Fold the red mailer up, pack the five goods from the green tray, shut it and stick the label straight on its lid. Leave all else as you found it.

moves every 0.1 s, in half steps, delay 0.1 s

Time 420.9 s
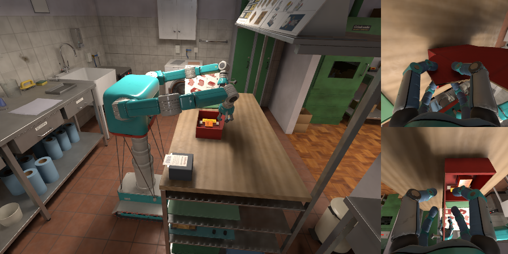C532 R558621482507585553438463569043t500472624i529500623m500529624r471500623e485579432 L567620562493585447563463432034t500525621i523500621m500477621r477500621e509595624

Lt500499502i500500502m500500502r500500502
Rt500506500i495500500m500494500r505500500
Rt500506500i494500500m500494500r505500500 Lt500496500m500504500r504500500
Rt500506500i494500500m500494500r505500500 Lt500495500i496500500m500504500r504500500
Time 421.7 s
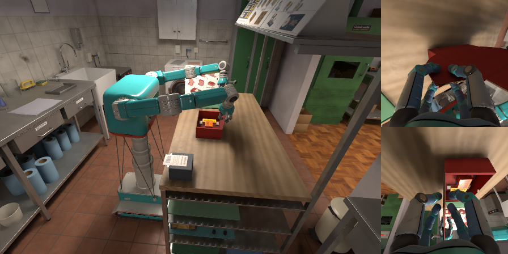C532 R558620482507585553438463569018t500485624i518500624m500517624r482500624e485579432 L567620562493585447563463432023t500518623i519500623m500482623r481500623e509595624

Rt500506499i494500499m500493499r506500499 Lt500495500i495500500m500504500r504500500
Rt500506499i494500499m500493499r506500499 Lt500495500i495500500m500505500r504500500
Rt500506500i494500500m500493500r506500500 Lt500499500i495500500m500505500r505500500
Rt500500499i495500500m500499499 Lt500501500i495500500m500505500r505500500
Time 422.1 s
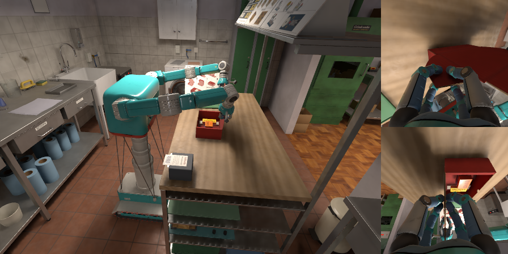C532 R558620482507585553438463569006t500492624i511500624m500511625r489500623e485579432 L567620562494585447563463432013t500513624i513500623m500487623r486500623e509595624

Rt500499499i500500499r505500500 Li494500500m500505500r505500500
Ri501500499r506500500 Li499500499m500505500r505500500
Rt500506498i491500496m500490496r506500497 Li500500499m500505500r505500500
Rt500515492i479500488m500479488r517500488 Lm500501500r505500500
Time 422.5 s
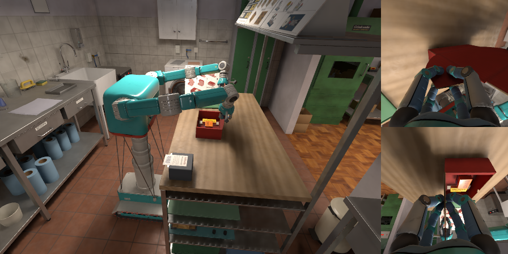C532 R558620482507585553438463569007t500490623i512500623m500512624r492500624e485579432 L567620562493585447563463432010t500515624i511500624m500491624r491500623e509595624

Rt500521486i469500478m500469478r527500477 Lm500500499r506500499
Rt500522484i469500476m500468475r530500474 Lt500493497i490500496m500510495r509500495
Rm500470476r529500476 Lt500485492i479500487m500522486r520500486
Rt500521485i471500477 Lt500479487i470500478m500531477r528500476
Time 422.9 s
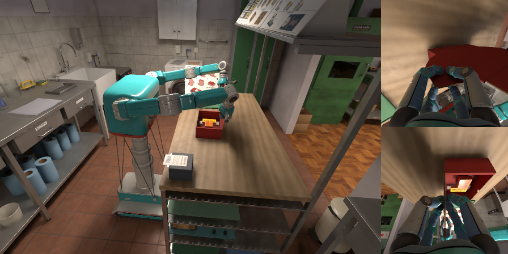C532 R558621482507585553438463569001t500493622i508500623m500508623r493500623e485579432 L567620562493585447563463432007t500512623i511500623m500492623r493500624e509595624

Rr527500477 Lt500481487i470500477m500530475r529500474
Lt500483488m500530475r529500475
Li472500478r528500477
Lt500484489
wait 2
R492496499500516500500 L493494501500486500500
R484496500500532500500e468474466 L486494502500470500500
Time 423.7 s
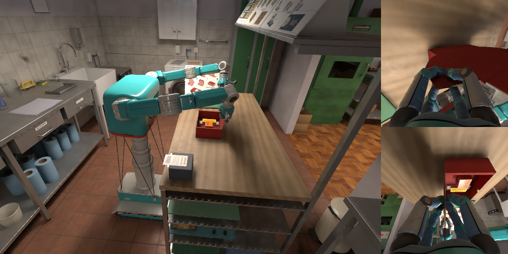C532 R558621482508585553439462570001t500493622i508500623m500508623r493500623e485579432 L567620562494585447564463433002t500509621i509500622m500494623r494500623e509595624

R481496503500538500500m499470476r527500479e468470469 L480496501499464498500
R483496504500538500500m499470476r527500478e471472475 L482496500499462498500
R484496503500538500500m499470476e472472479 L483496499500462500500
R484496503500538500500m499469476e473468487 L483494496500464500500
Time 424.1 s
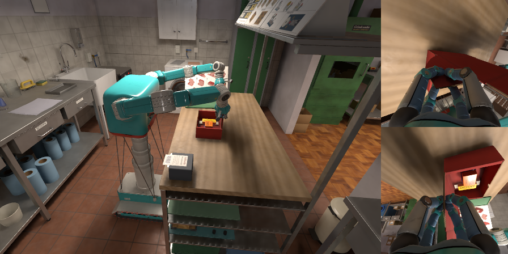C532 R555621483522585548460463584001t500493623i508500623m500508623r493500623e479573426 L564620562509585448580462453002t500509621i509500622m500494623r494500623e506595634

R484496506500538500500m498469475e476466494 L483494496500464500500
R485496507500538500500t499522484m498469475e479466500 L483494496500462500500
R487496509500536500500t499522484m498469475e480464507 L485496495500462500500
R487496509500538500500t499522484m498469475 L485496495500462500500t500484490i472499478m499530475r528499477
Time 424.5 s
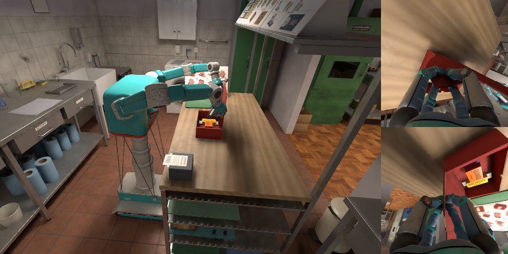C532 R553621484534585541485462591002t500493623i508500622m500508623r493500623e474566425 L561620561523585453590463476002t500509621i509500622m500494623r494500623e503593639

R488496510500538500500t499522484m498469475 L483494493497462500500i472499478m499530474r528499477
R488496510500538500500t499522484m498469475r527500479 L485494492499462498500i472499478m499530474r528499477
R489496512500538500500t499522484m498469475 L487496491500462500500i472499478m499530474r528499477
R491498511500538500500t499522484m498469475e490454543 L487496491500462500500i472499478m499530474r528499477
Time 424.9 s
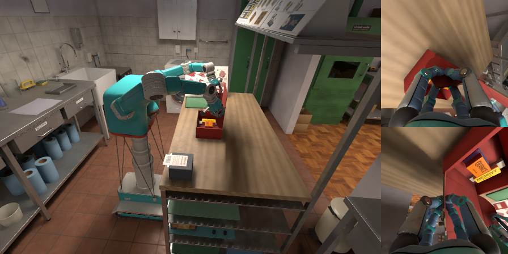C532 R551620487544585530511462592002t500493623i508500622m500508623r493500623e470558429 L558620559536585461592462503002t500509622i509500622m500494623r494500623e502590641

R492498512500538500500t499522484m498469475 L488494489500464500500i472499478m499530474r528499477
R492498512500540500500t499522484m497469475e495466546 L490494488498464501500i472498478m499530474r528498477
R493498514500540500500t499522484m497469475e500478543 L490496488497462500500i472498478m498530474r528498477
R493498514500538500500t499522484m497469474r527499479e502480546 L491496487499462498500t499485490i472498478m498530474r528498477
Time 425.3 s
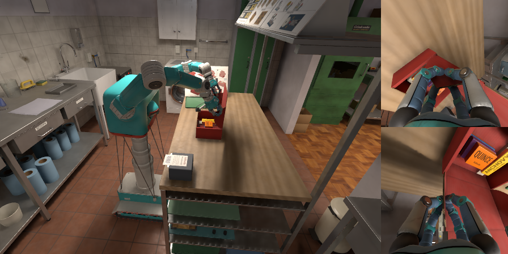C532 R549620490551585515539462584002t500493623i507500622m500508623r493500623e469548440 L556620557546585473587463531002t500509622i509500622m500494623r494500623e503586636

R496498514500538500500t499522484i471499477m497469474e507486542 L491496487500462500500i472498478m498530474r528498477
R498498513500540500500t499522484i471499477m497469474r526499479e510490542 L493494485500462500500t499485490i472498478m498530474r528498477
R499500514500540500500t499522484i471499477m497469474r526499479 L493496485500462500500t499485490i472498478m498530473r528498476
R499500514500540500500t499522484m497469474r526499479 L494496487500462500500t499485490i472498478m498531473r528498476
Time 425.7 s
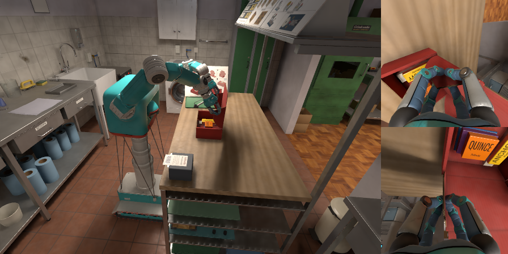C532 R549620492553585502558462572002t500493623i507500622m500508623r493500623e470546447 L555620554551585486577462551002t500509621i509500622m500494623r494500623e505584631

R499500514500538500500t499522484m497469474 L497496487500462500500t499485490i472498478m498531473r528498476
R502500511500538500500t499522484i472499478m497469474r526499480 L498494486499462498500t499485490i472498478m498531473r528498476
R502500511500540500500t499522484i472499478m497469474r526499480e518510540 L498496486499462498500t499485490i472498478m498531473r528498476
R502500511500538500500t499522484i472499478m497469474r526499480 L498496489500464500500t499485490i472498478m498531473r528498476
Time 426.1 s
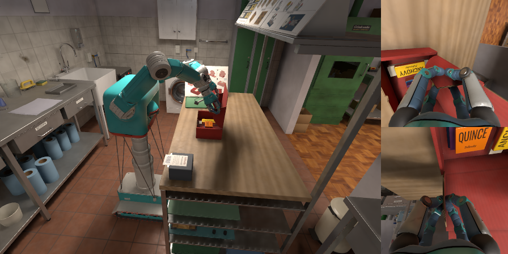C532 R549620495552585487576462553002t500493623i507500622m500508623r493500623e471544458 L555620551553585500560463571001t500509621i509500622m500494623r494500623e507582622

R501500504500524500500t499522484i472499478m496469474r526499480 L499496493500478500500t499486490i472498478m498531473r528498476
Rt498522484i472499478m496469474r526499480 Lt499486491i472498478m498531473r528498476
Rt498522484i472499478m496468474r526499480 Lt499486491i472498478m498531473r528498476
Rt498522484i472499478m496468474r526499480 Lt499486491i472498478m498531473r528498476
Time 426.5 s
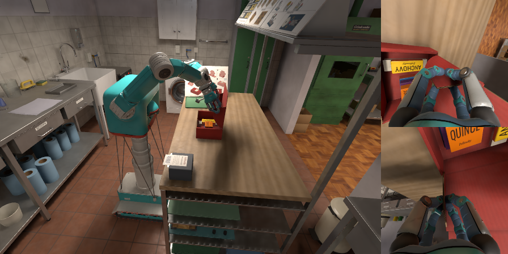C532 R550620497550584480582462543002t500493623i507500622m500508623r493500623e474546463 L555620550552585507551463578001t500509621i509500622m500494622r494500623e508581616

R498500494498500501500t499517489i478499485m498475482r521499486 Lt499486491i472498478m498531473r528498476
R496500490498486501500t500506497i492500496m499491495r508500496 L497496508500514500500t499486491i472497478m498531472r529497476
R496500483500472500500t500499500i501500500m500501500r499500500 L497496515500530500500t499486491i472497478m497531472r529497476
R494500481500466500500t500498500i502500500m500502500r498500500 L497494518499536498500t499486491i472497478m497531472r528497476
R496500483500462500500t500497499i503500499m500503499r497500499 L499496517499538498500t499486491i472497478m497531472r528497476
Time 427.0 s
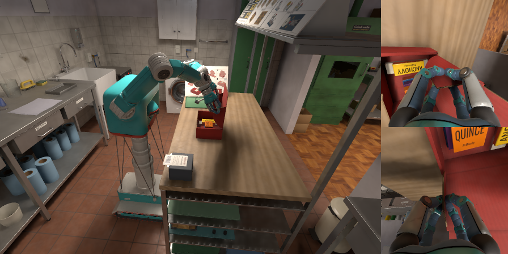C532 R550620495552584485576462552004t500492623i509500623m500510624r492500623e473546458 L555620551552585501559463572001t500509621i509500622m500494622r494500623e507581620

R495500485500462500500t500496499i504500499m500503499r496500499e492508448 L502496517500538500500t499486491i472497478m497531472r528497476
R497500484500462500500t500487500i513500500m500512500r486500500e492512451 L502494517500538500500t499486491i472497478m497531472r528497476
R498498486500462500500t500480500i517500501m500519500r483500501e495518449 L502496517499540498500t499486491i472497478m497531472r528497476
R498496486500462500500t500480499i514500501m500515500e497522447 L503496516499540498500t499486491i472497478m497531471r528497476
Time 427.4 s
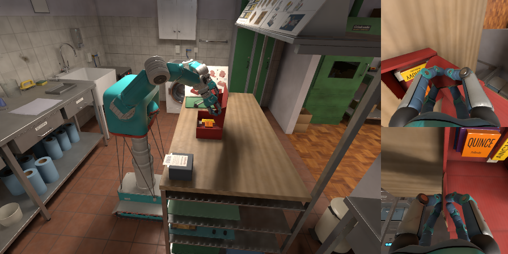C532 R549621492554584501559462572014t500486623i513500622m500514623r487500622e471548446 L555620554551585486577463552002t500509621i509500622m500494622r494500623e505584630

R501494486500462500500t500485499i508500501m500507500r492500500e498524449 L505496515502538499500t499487491i472497478m497531471r528497476
R503496485500462500500t500499500e501528452 L506496513502538499500t499487491i472497478m497531471r528497476
R504496483500462500500t500505501i501500500e502532456 L507496515500538500500t499486491i472497478m497531471r528497476
R505494485500462500500 L507496515500536500500t499486492i472497479m497531472r528497477
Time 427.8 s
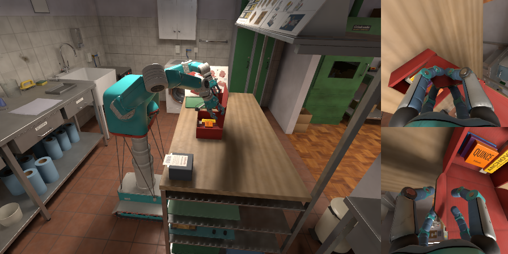C532 R550620489551585516535463586047t500467622i526500623m500527623r474500623e470553435 L557620557545585472589462527002t500509621i509500622m500494622r494500622e503587637

R501476483502462499500 L509496513500536500500t499486492i472497479m497532472r528497477
R499454480502464499500t500502500 L509496511500538500500t499487492i472497479m497532472r528497477
R500444482502464499500 L509496511499538498500t499486491i472497478m497532471r528497477
R501444486502462499500 L509496511500536497500t499486491i473497479m497532471r528497477
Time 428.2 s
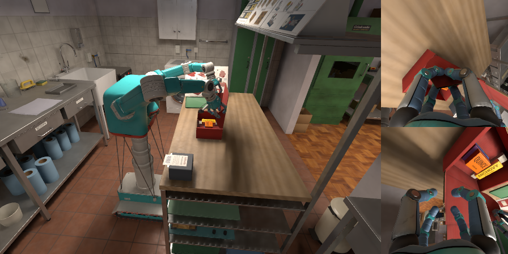C532 R550616485544584530510462592041t500473623i527500623m500527623r473500623e470560426 L559620559534585460593463501002t500509622i509500622m500494622r494500622e502590640

R506444495502462499500 L505496506502522499500t499486491i473497479m497532471r528497477
R508444503500462497500e516510510 Lt499487491i473497479m497532471r528497477
R510448515500462497500e524506524 Lt499487491i473497479m497532471r528497477
R514452522502462499500e533508535 Lt499487491i473497479m497532471r528497477
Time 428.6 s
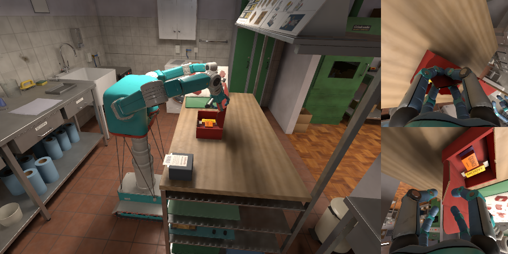C532 R552604484535584543483461590040t500473623i527500623m500527623r473500623e471564424 L560620560527585455592463485002t500509622i509500622m500494622r494500622e502592640

R518454527502462499500e539510545 Lt499487492i473497479m497532471r528497477
R520456530502462499500e540510558 Lt499487492i473497479m497532470r528497477
R519458531502464499500 Lt499487492i473497479m497532470r527497477
R519460534502464496500 Lt499487492i473497479m497532470r527497477
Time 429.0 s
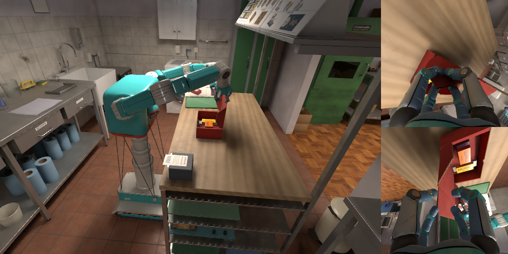C532 R556594490521583552458460581040t500474623i527500623m500527623r473500623e480566434 L560620560527585455592463485002t500509622i509500622m500494622r494500622e502592640

R519474544502468496500 Lt499487492i473497479m497532470r527497477
R520494554502474499500 Lt499487492i473497479m497532470r527497477
R514524554500486500500 Lt499487492i473497479m497532470r527497477
R507548544 Lt499487492i473496479m497532470r527497478
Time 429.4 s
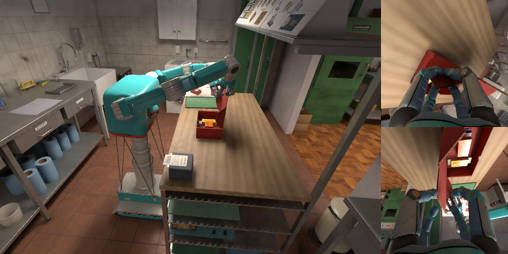C532 R560589500508582557439459568040t500473623i527500623m500527623r473500623e489569455 L560620560527585455592463485002t500509622i509500622m500494622r494500622e502592640

R502542530 Lt499487492i473496479m497532470r527497478
R500524518 Lt499487492i473496479m497532470r527497478
R499510511 Lt499487493i473496480m497532470r527496478
Lt499487493i473496480m497532470r527496478
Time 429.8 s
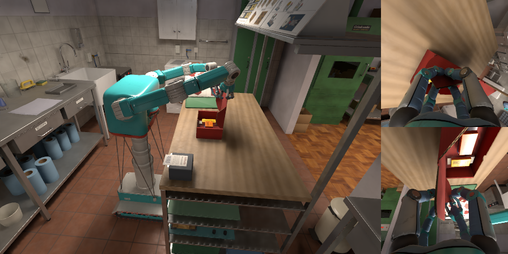C532 R562598507507582557438459567040t500473623i527500623m500527623r473500623e491573456 L560620560527585455592463485002t500509622i509500622m500494622r494500622e502592640

Lt499487492i473496479m497532469r527496477
Lt499487492i473496479m496532469r527496478
Rt500504500i496500500m500496500r504500500 Lt499487492i473496479m496532469r527496478
Ri495500500 Lt499488492i473496479m496532469r527496478
Rt500504500i495500500m500495500r504500500 Lt499488492i473496479m496533469r527496478
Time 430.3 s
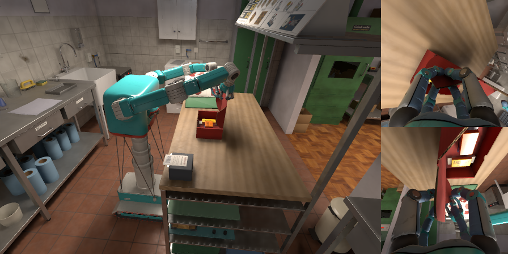C532 R562599508508582557438459567039t500474623i526500623m500526623r474500623e491573456 L560620560527585455592463485002t500509622i509500622m500494622r494500622e502592640

Rt500504500i495500500m500495500r505500500 Lt499488492i473496479m496533469r527496478
Rt500504500i495500500m500495500 Lt499488492i473496479m496533469r527496478
Rt500505500i495500500m500495500r505500500 Lt499488493i473496480m496533469r527496478
Rt500499500i495500500m500495500r505500500 Lt499488493i473496480m496533469r527496478
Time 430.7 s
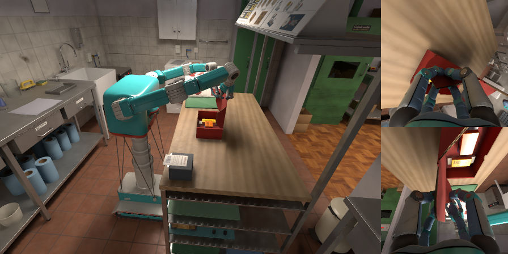C532 R562599508508582557438459567028t500479623i520500623m500521623r479500623e491573456 L560620560527585455592463485002t500509622i509500622m500494622r494500622e502592640

Ri495500500m500495500r505500500 Lt499488493i474496480m496533469r527496478
Ri495500500m500495500r505500500 Lt499488493i474496480m496533469r527496478
Ri494500500m500495500r500500499 Lt499488493i474496480m496533469r527496479
Ri494500500m500495500r499500500 Lt499488493i474496480m496533469r527496479
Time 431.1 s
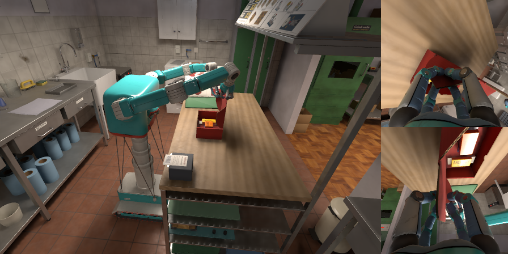C532 R562599508508582557438459567023t500478623i515500623m500515623r483500624e491573456 L560620560527585455592463485002t500509622i509500622m500494622r494500622e502592640

Ri494500500m500495500 Lt499488493i474496480m496533469r527496479
Ri494500500m500495500 Lt499488493i474496480m496533468r527496478
Ri494500500m500494500 Lt498488493i474496480m496533468r527496478
Ri494500499m500494499 Lt498488493i474496480m496533468r527496478
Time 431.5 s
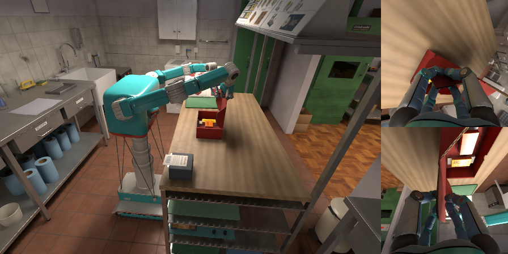C532 R562599508508582557438459567018t500478623i509500624m500510624r482500624e491573456 L560620560527585455591463485002t500509622i509500622m500494622r494500622e502592640

Ri495500499m500494499 Lt498488493i474496480m496533468r527496478
Rt500508497i487500492m500488492r513500494 Lt498488493i474496480m496533468r527496478
Rt500516492i476500482m500477483r524500486 Lt498488493i474496480m496533468r527496479
Rt500521488i469500473m500470474r531500479 Lt498489493i474496480m496533468r527496479
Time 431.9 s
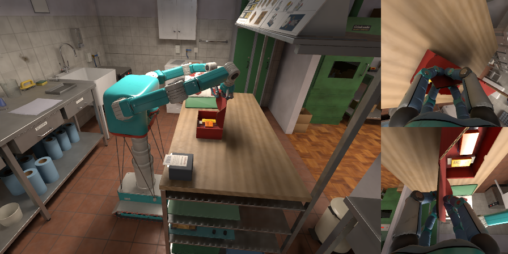C532 R562599508508582557438459567008t500485620i505500623m500506623r488500621e491573456 L560620560527585455591463485002t500509622i509500622m500494622r494500622e502592640

Rt500513493i473500478m500474479r522500485 Lt498489493i474496480m496533468r527496479
Rt500505498i478500484m500479485r516500490 Lt498489493i474496480m496533467r527496478
Lt498489493i474496480m496533467r527496478
Lt498489493i474496480m496533467r527496478
Lt498489494i474495481m496533468r527496479
Lt498489494i474495481m496533468r527496479
